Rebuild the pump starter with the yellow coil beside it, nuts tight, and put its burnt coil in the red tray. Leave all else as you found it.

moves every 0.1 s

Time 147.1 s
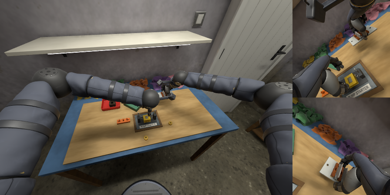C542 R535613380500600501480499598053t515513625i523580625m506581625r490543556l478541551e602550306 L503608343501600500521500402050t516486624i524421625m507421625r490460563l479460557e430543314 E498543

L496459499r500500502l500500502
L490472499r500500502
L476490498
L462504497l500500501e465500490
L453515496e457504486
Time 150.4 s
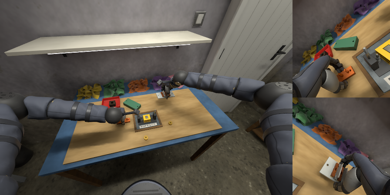C542 R535613380500600501480499598053t515513625i523580625m506581625r490543556l478541551e602551306 L464634340500600500520500402028t515476625i524433625m506433626r490460566l479461560e396555300 E498543

Lt500493499i500505500m500506500
Lt500495499i500501500m500501500
Lt501487497i499503499m500504498r500500499l500500499
Lt502479494i499507497m500507496r500500497l501500497
Lt502475492i499510497m499510495
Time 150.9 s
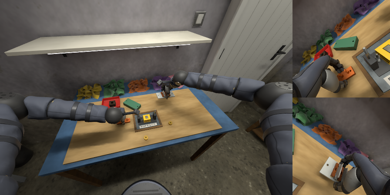C542 R535613380500600501480499598053t515513625i523580625m506581625r490543556l478541551e602551306 L464634340500600500520500402023t515474625i524435625m506435625r490460564l479461558e396555300 E498543

Lr500500497l501499497
L500500500i498510497m499511496r500500497
L500497500i498511497r500500497l500500498
L500494500r500500497l500500498
L500488500e498491500
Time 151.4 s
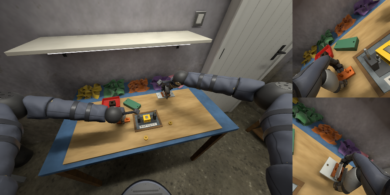C542 R535613380500600501480499598053t515513625i523580625m506581625r490543556l478541551e602551305 L464632340500600500520500402023t515473624i523435625m506435625r490460560l479460554e396555299 E498543

L500484500r500499497l500499498e499488499
L500485500e499489499
L500489500
L500494499r500499499l500499498
hold
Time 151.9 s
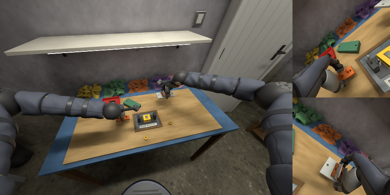C542 R535612380500600501480499598053t515513625i523580625m506581625r490543556l478541551e602551305 L464626340500600500520500402023t515473624i523435625m506435625r490459557l478459552e395550299 E498543

hold
Lr499499499
L500498500
L503493500
L506485500
L511472501
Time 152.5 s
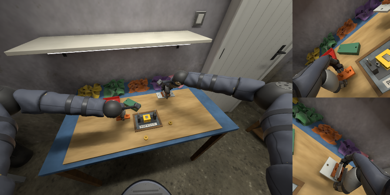C542 R535612380500600501480499598053t515513625i523580625m506581625r490543556l478541551e602551305 L466623340500600500520500402023t515473624i523435625m506435625r490458556l478459551e396549299 E498543

L517461501
L524457501e515475508
L531460502501501500500e525476512
L540470503e535483517
L548481503e542490520
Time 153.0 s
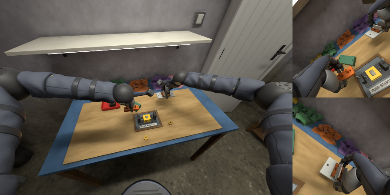C542 R535613380500600501480499598053t515513625i523580625m506581625r490543556l478541551e602551306 L483603342500600501519501402023t515473624i523435625m506435625r490458556l478459551e407538305 E498543

L550490503500500499500e546494519
L547496502501501499500
L535503502t501478493r500499500
L522513501
L509526500
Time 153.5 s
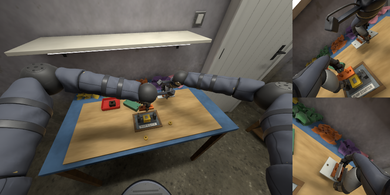C542 R535613380500600501480499598053t515513625i523580625m506581625r490543556l478541551e602551306 L502605343500600502518502402023t515473624i523435625m506435625r490457556l478459551e426539312 E498543

L502535500e507518504
L500530500
L500520500
L500510499
hold
